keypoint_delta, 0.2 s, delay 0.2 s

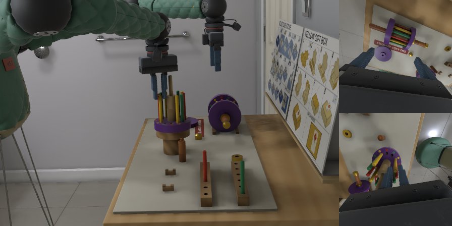R -46 307 1386, 0 100 0, -97 0 -25, 16. L 153 267 1655, 0 100 0, 4 0 -100, 110. Camera 509, -1 26 97, 100 5 0

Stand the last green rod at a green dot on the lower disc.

R511471477 L500500500500500500500500500
